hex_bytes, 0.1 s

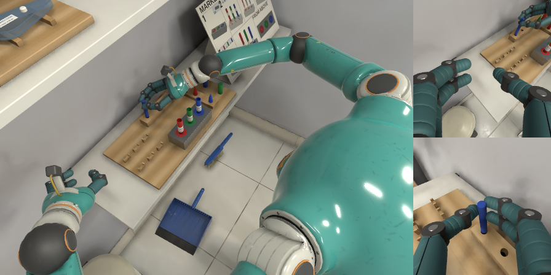R -205 684 617, -88 39 -26, -29 -1 96, 6, tips 0 -12 146, 12 10 147, -12 12 147. L -286 567 295, -21 57 79, 97 2 24, 29, tips 0 24 145, 12 -23 146, -12 -22 146. Base. Camera 790, -1 82 57, 100 2 0

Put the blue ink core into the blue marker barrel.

8697DC7217E77E7813FFF800800800800800800800800800800800800800800800C50800800800800800800800800800800800800
